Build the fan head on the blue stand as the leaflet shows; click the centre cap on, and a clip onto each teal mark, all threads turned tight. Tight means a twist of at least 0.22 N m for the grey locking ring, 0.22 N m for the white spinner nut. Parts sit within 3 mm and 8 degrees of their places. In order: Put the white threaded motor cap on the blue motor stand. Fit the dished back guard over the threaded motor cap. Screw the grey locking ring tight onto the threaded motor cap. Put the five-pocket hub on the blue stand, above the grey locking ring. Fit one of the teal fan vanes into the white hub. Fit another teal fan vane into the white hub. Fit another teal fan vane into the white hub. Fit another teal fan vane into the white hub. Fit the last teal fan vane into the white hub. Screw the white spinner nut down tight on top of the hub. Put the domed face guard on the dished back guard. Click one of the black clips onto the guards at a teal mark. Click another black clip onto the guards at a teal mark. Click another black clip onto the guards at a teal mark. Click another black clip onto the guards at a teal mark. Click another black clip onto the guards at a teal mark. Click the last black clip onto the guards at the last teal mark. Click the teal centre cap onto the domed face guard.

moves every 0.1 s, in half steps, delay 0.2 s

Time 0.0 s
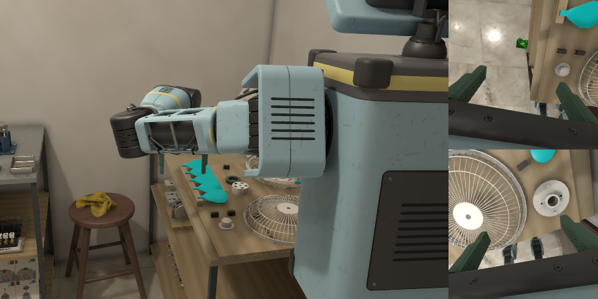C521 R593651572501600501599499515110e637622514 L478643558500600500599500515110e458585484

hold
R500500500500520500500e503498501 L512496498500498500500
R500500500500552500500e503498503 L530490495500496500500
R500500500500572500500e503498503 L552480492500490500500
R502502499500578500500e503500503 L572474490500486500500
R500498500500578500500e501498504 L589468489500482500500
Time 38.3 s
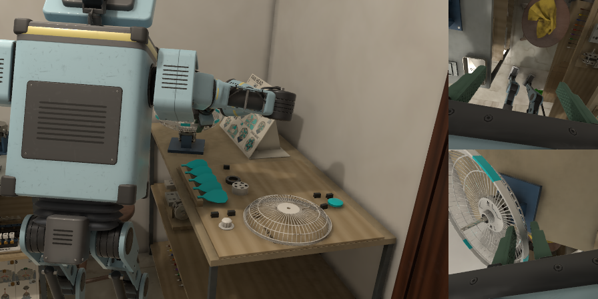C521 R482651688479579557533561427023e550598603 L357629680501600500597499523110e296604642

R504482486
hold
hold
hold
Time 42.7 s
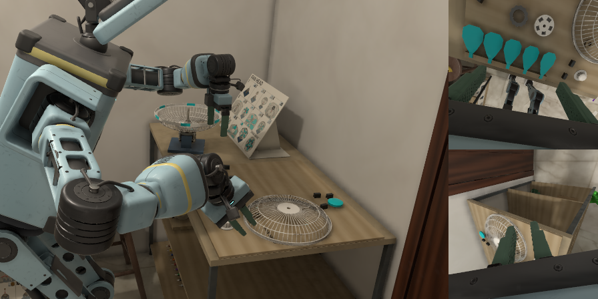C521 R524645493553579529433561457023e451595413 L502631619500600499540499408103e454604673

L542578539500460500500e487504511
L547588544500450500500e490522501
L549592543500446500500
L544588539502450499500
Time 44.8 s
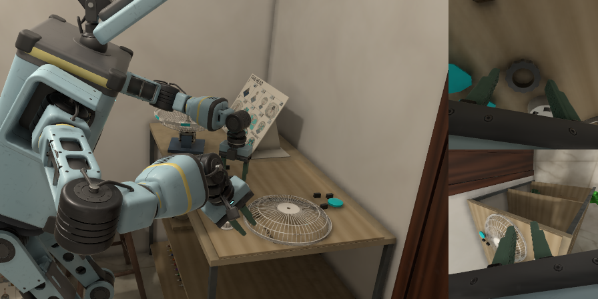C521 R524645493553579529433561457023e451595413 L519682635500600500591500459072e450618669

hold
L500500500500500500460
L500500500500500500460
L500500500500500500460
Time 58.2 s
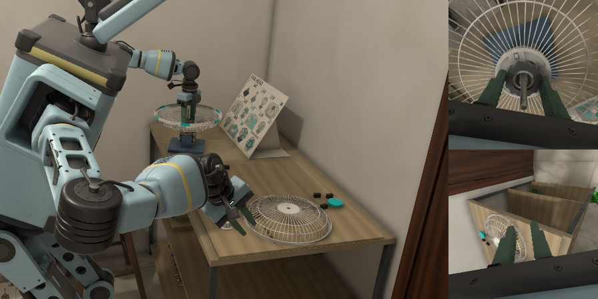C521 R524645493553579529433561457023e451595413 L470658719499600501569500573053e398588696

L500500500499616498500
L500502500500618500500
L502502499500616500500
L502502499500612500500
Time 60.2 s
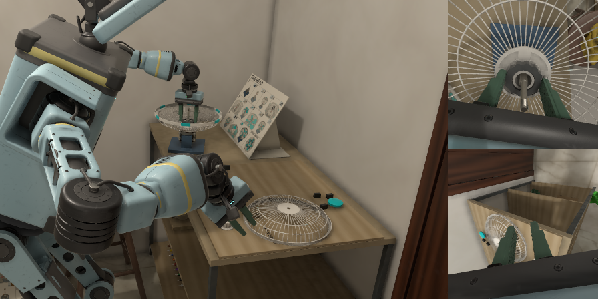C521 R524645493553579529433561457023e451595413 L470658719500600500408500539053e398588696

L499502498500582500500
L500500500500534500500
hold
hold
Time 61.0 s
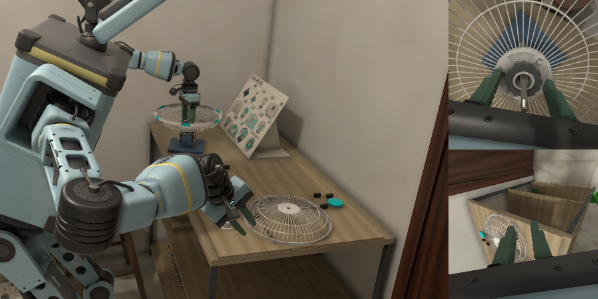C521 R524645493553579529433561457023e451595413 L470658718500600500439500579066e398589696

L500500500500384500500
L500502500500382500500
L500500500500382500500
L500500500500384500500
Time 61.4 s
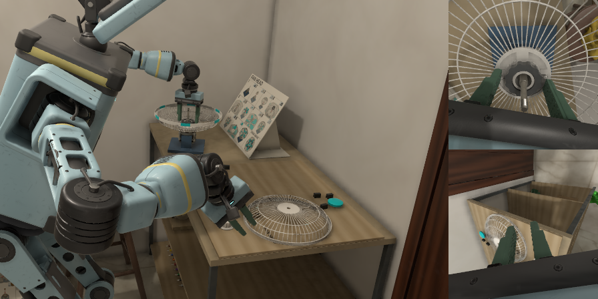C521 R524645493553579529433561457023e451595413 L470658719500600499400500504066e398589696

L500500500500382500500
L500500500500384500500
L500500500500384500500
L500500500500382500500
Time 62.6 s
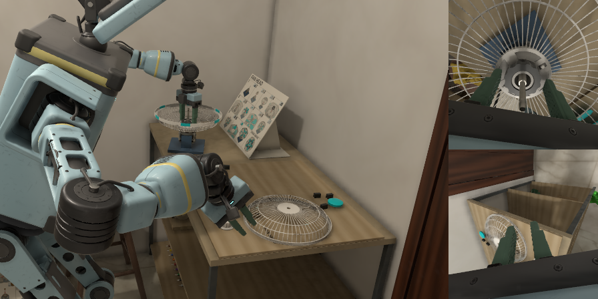C521 R524645493553579529433561457023e451595413 L470658718501600500584499445066e397588696

L498502501500380500500
L498500501500382500500
L500500500500382500500
L502500499500384500500
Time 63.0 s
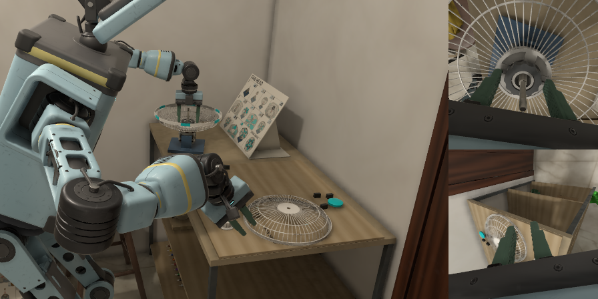C521 R524645493553579529433561457023e451595413 L470658719500600501592500540066e398588696

L500500500500382500500
L500500500500384500500
L500500500500404500460
L500500500500452500460
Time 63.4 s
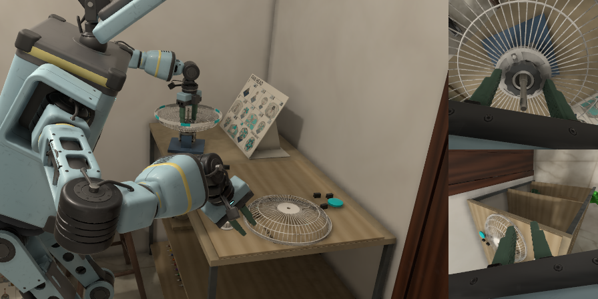C521 R524645493553579529433561457023e451595413 L470658719500600500537500593066e398588696

L500500500500488500460
L500500500500500500490
L500500500500500500490
L500500500500500500490
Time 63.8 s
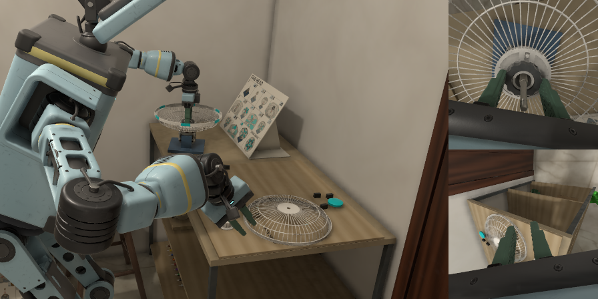C521 R524645493553579529433561457023e451595413 L470658719500600500506500600052e398588696

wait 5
L500500500500550500500
L500500500500598500500
L500500500500616500500
L500500500500618500500
L500500500500616500500
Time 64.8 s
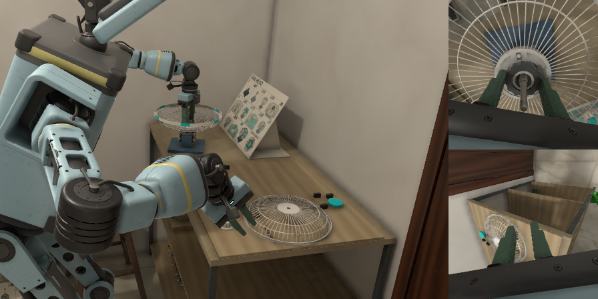C521 R524645493553579529433561457023e451595413 L470658719500600501560500580052e398588696

L500500500500616500500
L500500500500618500500
L502500499500618500500
L502500499500616500500
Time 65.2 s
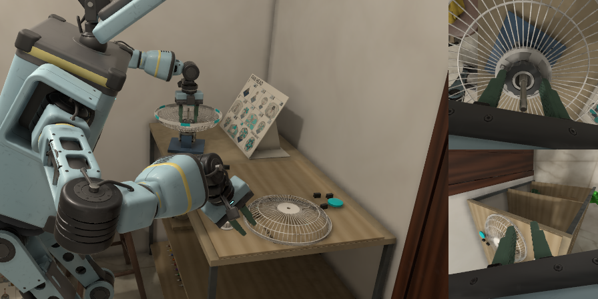C521 R524645493553579529433561457023e451595413 L470658719500600501600500505052e398588696

L502500499499614498500
L502500499499612498500
L502500499500612500500
L502500499500612500500
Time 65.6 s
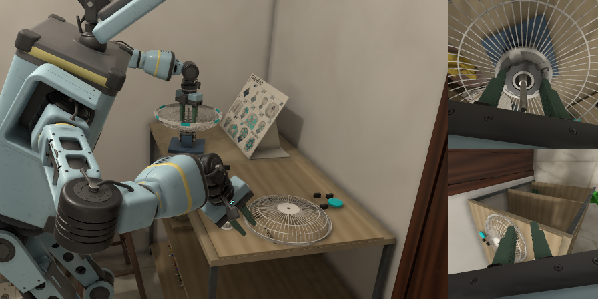C521 R524645493553579529433561457023e451595413 L470658719501600500569500427052e397588696

L502500499500612500500
L502500499498614501500
L502500499498616501500
L501500497499616498500
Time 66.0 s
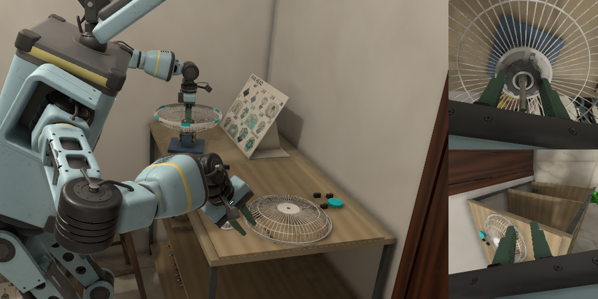C521 R523645493553579529433561457023e451595413 L470658719500600500490500400052e398588696

L501502497499616498500
L501502497500618500500
L499500498498618501500
L499500498498616501500e503496501
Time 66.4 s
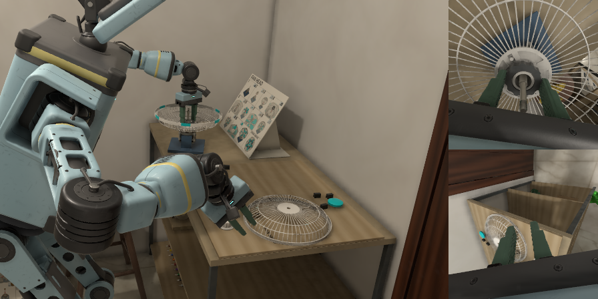C521 R524645493553579529433561457023e451595413 L470658719500600500411500454052e398588696

L499502498498616501500
L499502498500618500500
L499502498500618500500
L499502498500618500500
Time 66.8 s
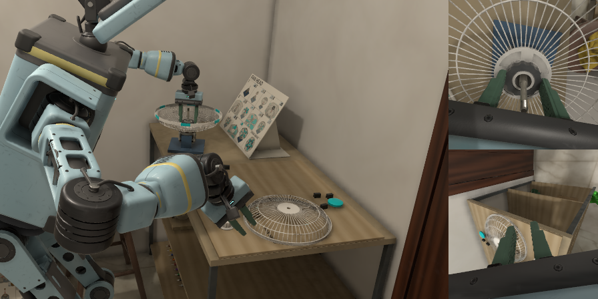C521 R524645493553579529433561457023e451595413 L470658719500600500408500539052e398588696

L499502498498616501514
L499500498501582502500
L500500500500534500500
L501500502500508500500
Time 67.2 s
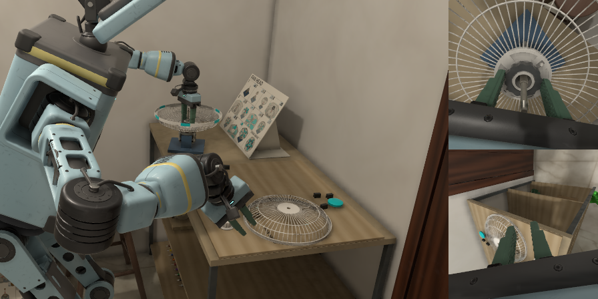C521 R524645493553579529433561457023e451595413 L470659718499600500455499589066e398588696

L501500502500498500500
L500498500500466500500
L499498498500422500500
L499498498500396500500
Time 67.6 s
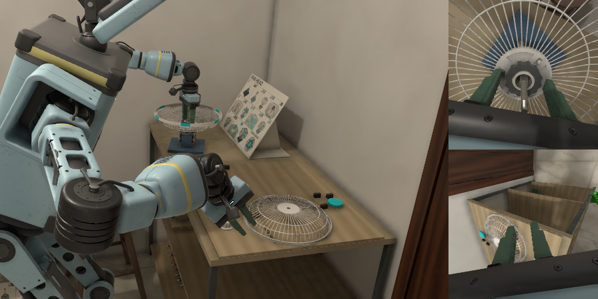C521 R524645493553579529433561457023e451595413 L470658719499600500447500585066e398588696

L500498500500390500500
L501500502500390500500
L500500500500388500500
L500500500500388500500
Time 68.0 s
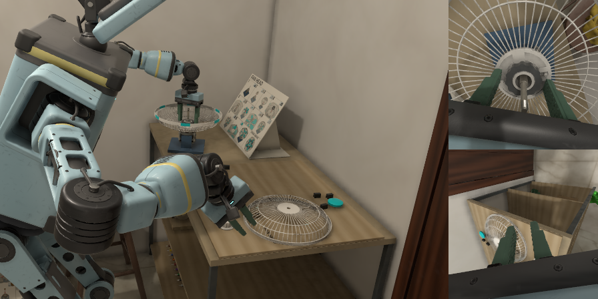C521 R524645493553579529433561457023e451595413 L470658718500600499400500510066e398588696

L500500500500390500500
L500500500500390500500
L500500500500390500500
L500500500500390500500
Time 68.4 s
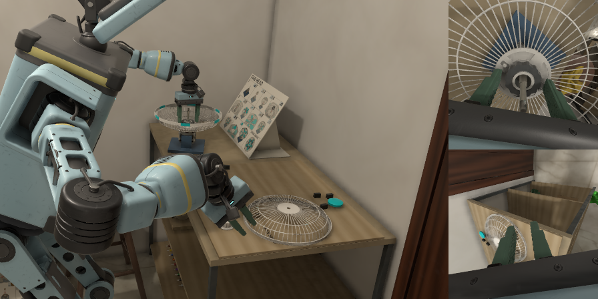C521 R524645493553579529433561457023e451595413 L470658718501600499420500440066e398588696

L500500500498390501500
L500500500498390501500
L500500500501388502500
L500500500501388502500
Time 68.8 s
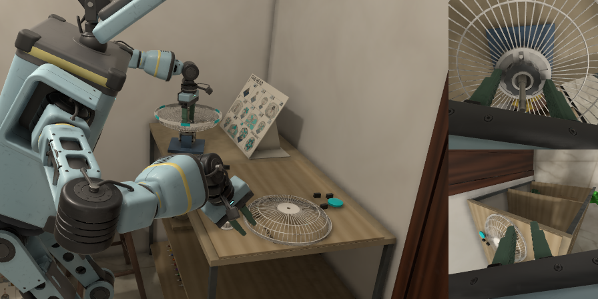C521 R524645493553579529433561457023e451595413 L470658718501600500501500400066e397588696

L500500500500390500500
L500500500500390500500
L500500500500390500500
L500500500500388500500
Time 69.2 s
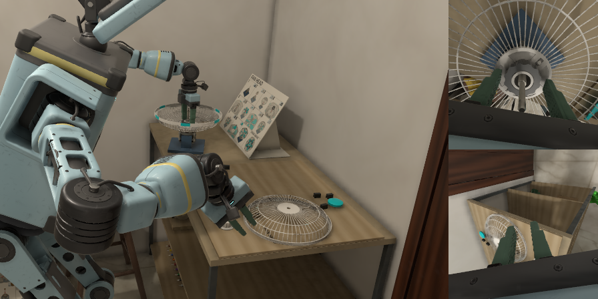C521 R524645493553579529433561457023e451595413 L470658718501600500567500426066e397588696

L500500500500390500460
L500500500500422500460
L500500500500468500460
L500500500500494500490
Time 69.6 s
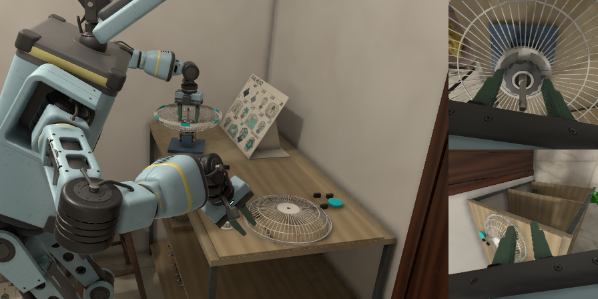C521 R524645493553579529433561457023e451595413 L470658718500600501600500493053e398588696

L500500500500500500490
L500500500500500500490
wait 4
L500500500500544500500
L500500500500588500500
L500500500499604498500
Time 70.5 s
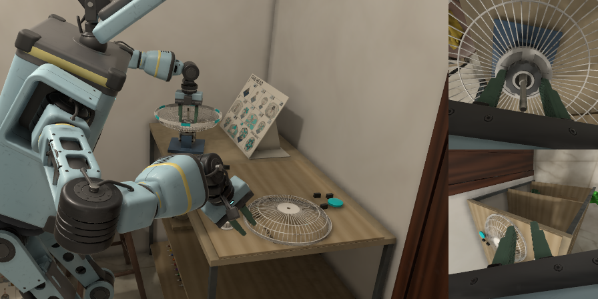C521 R524645493553579529433561457023e451595413 L470658718500600501598500481053e397588696

L502500499499606498500
L502500499500606500500
L502500499500604500500
L502500499499604498500
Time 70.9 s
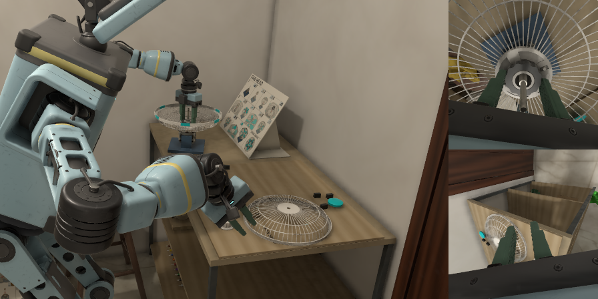C521 R523645493553579529433561457023e451595413 L470658719501600500563500423053e397588696

L502500499499604498500
L502500499500606500500
L502500499498606501500
L501500497498606501500
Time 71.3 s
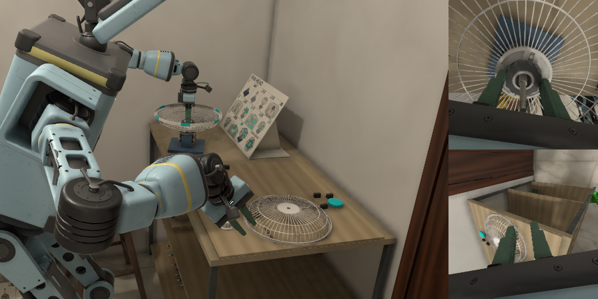C521 R524645493553579529433561457023e451595413 L470658719501600500490500401053e397588696

L501500497500602500500
L501500497499590498500
L501500497497578499500
L501500497498570501500
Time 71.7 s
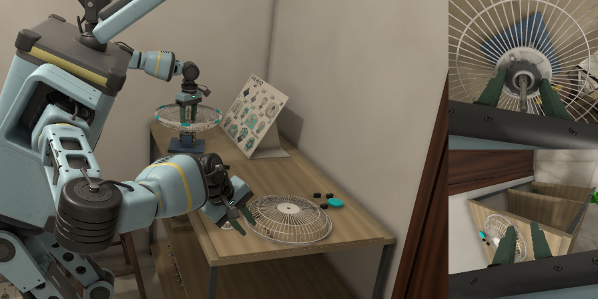C521 R524645493553579529433561457023e451595413 L470658719500600500418500442053e398589696

L501500497500564500500
L501500497500542500500
L500500500500518500500
hold
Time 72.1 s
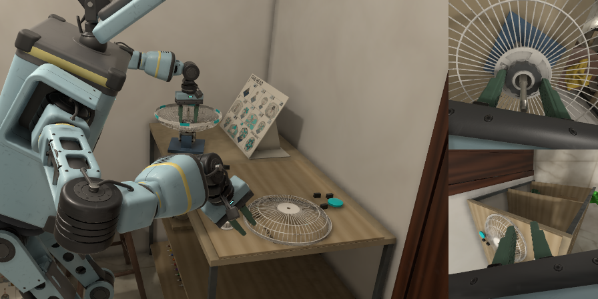C521 R524645493553579529433561457023e451595413 L470658718500600499402500478053e398589696

L500500500500504500500
L500500500500508500500
L500500500500526500500
L500500500500546500500
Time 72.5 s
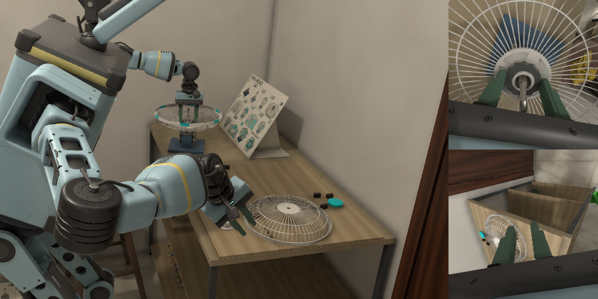C521 R524645493553579529433561457023e451595413 L470658718500600499402500482053e398589696

L500500500500556500500
L500500500500554500500
L502500499500538500500
L502500499500518500512
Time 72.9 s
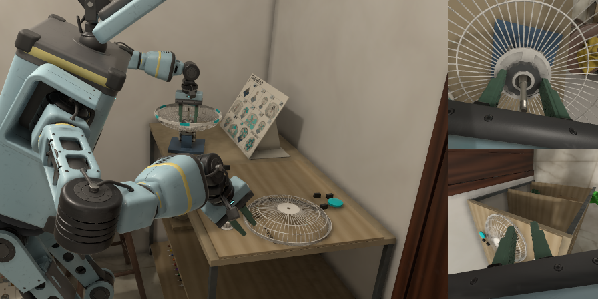C521 R524645493553579529433561457023e451595413 L470658719500600499401500512053e398589696

hold
L500500500
hold
hold
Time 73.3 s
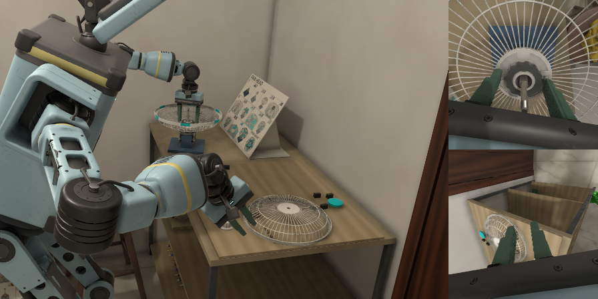C521 R524645493553579529433561457023e451595413 L470658718499600499403500524066e398589696

hold
L500476500
L500450500
L500430500
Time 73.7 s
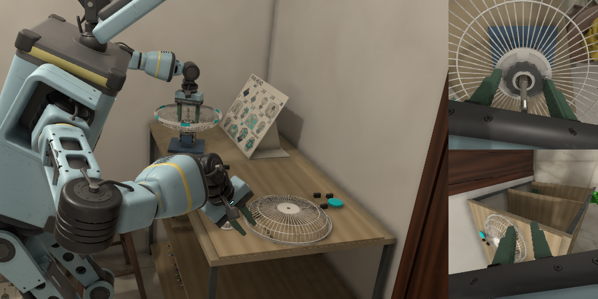C521 R524645493553579529433561457023e451595413 L470657718499600499403500524066e398589696

L501424496500500500508
L509436481
L521456460
L535476432
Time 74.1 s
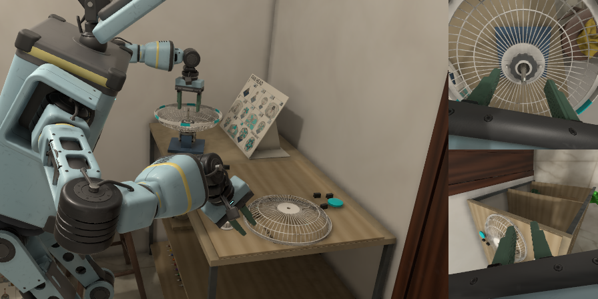C521 R524645493553579529433561457023e451595413 L471641717500600500403500524074e397585696

L549488409e539532498
L555496396e553542494
L559498389
L557506388
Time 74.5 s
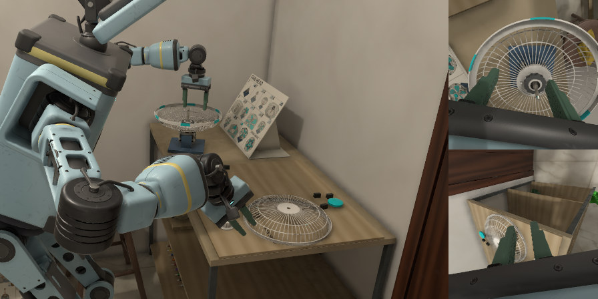C521 R524645493553579529433561457023e451595413 L481638698500600500403500524074e404592696

L557510390
L558516391500498500500e579544473
L558524391e579530471
L556532392e575524466
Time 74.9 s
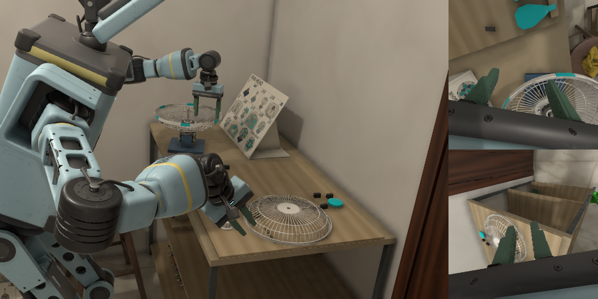C521 R524645493553579529433561457023e451595413 L494640674500600500403500523074e421603691

L557538394e574520462
L553544397500500500500e573526454
L553546395e573536445
L555544395
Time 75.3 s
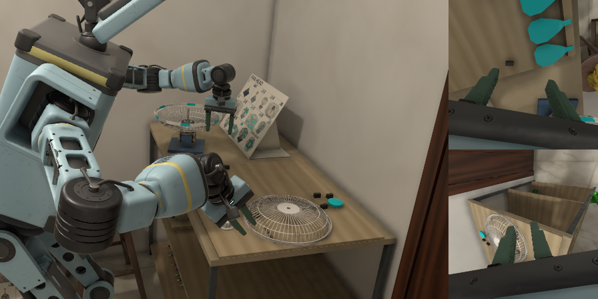C521 R524645493553580529433561457023e451595413 L506648651499600500403499523074e438609682

L555544396
L556546398499498498500
L549550405
L538556423
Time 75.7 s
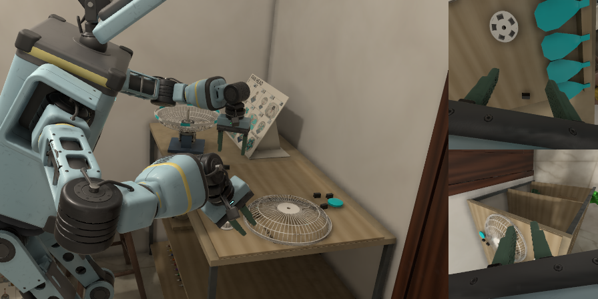C521 R524645493553579529433561457023e451595413 L518658628499600500403499522074e453616667

L527558447
L513548475
L504532492
L500518500
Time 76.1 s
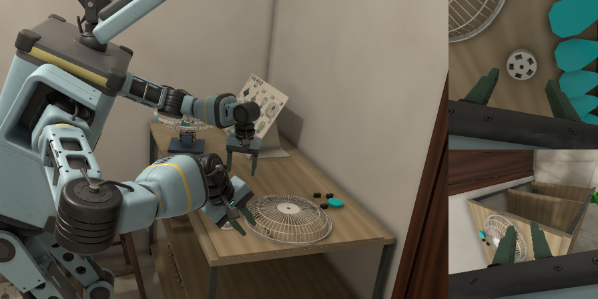C521 R524645493553579529433561457023e451595413 L524670615499600500402500522074e460621656

L500506500
hold
hold
L501518502
L501538502
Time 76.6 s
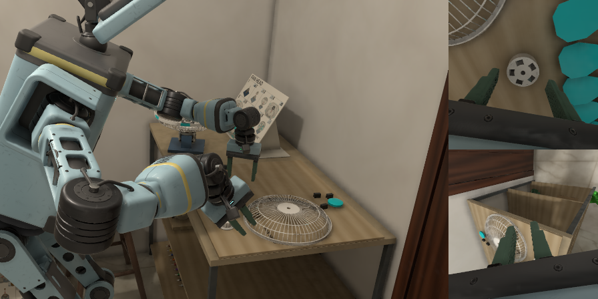C521 R524645493553579529433561457023e451595413 L525672615500600500402500522074e459622656

L501546502
L500538500
L500528500
L500518500
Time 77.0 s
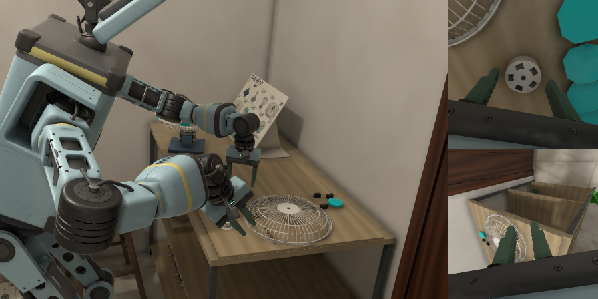C521 R524645493553579529433561457023e451595413 L525679616500600499402500522074e458625655

hold
hold
L500500500502502499460
L500500500502502499460
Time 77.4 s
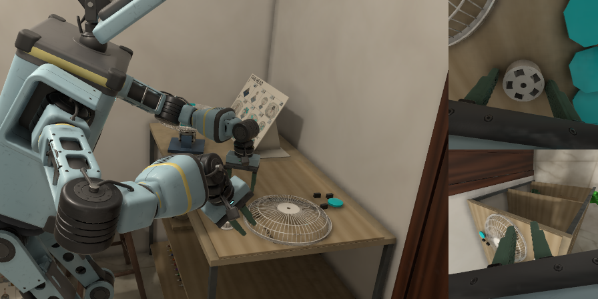C521 R524645493553579529433561457023e451595413 L525682616500600499403500522074e458626654

L500500500500500500460
L501500502500498500460
L501500502500500500490
L500500500500500500490
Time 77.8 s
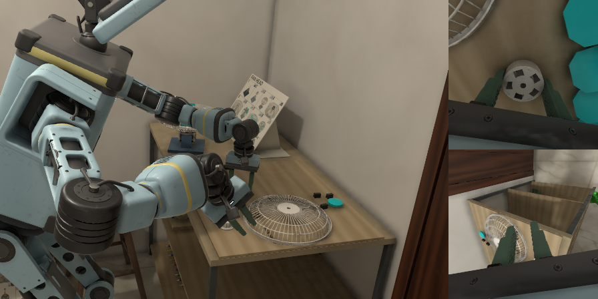C521 R524645493553579529433561457023e451595413 L525682616500600500403500523057e458626654

L500500500500500500490
hold
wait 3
L500478500
L498454501
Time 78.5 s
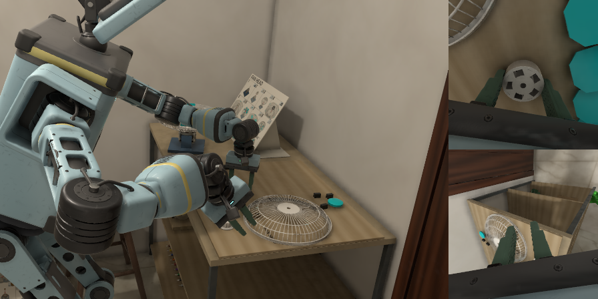C521 R524645493553579529433561457023e451595413 L525682616500600500403500523057e458626654

L496438508
L489434518
L478434536
L467440555e471470555
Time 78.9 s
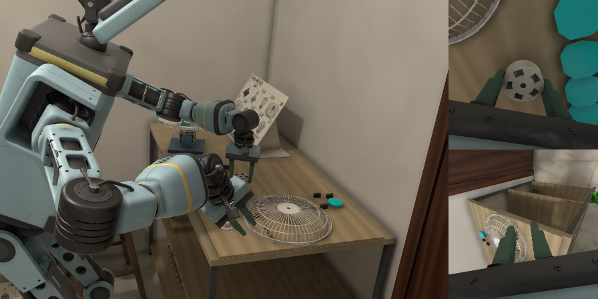C521 R524645493553579529433561457023e451595413 L523668619500600500403500523057e458622658

L457446575
L448448588
L443450592
L442450594
